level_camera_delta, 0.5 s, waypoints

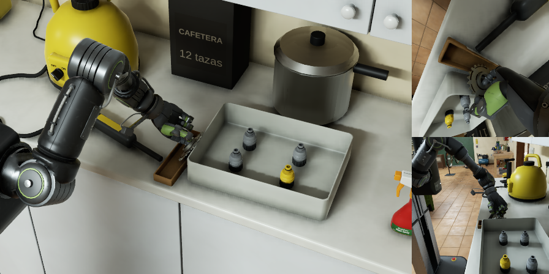R -36 1146 1307, 87 33 -38, -2 78 63, 22, tips 18 25 97, 20 76 97, 6 50 71, -12 46 63, -26 44 58. Camera 1222, 0 65 76, 100 0 0

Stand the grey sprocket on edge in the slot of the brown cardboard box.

R512506501491488536499t500500500i500499500m500500500r500500500l500500500
